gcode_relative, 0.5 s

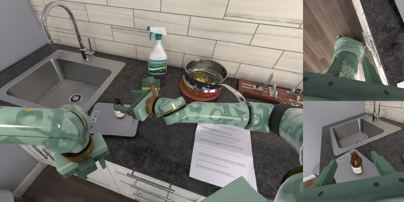R 520 -132 150, 82 46 -34, 49 -87 1, 82. L 334 38 115, 0 1 -100, 13 -99 -1, 44. Camera 105 -35 580, 62 -30 -72, -43 -90 0

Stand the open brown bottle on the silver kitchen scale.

M2
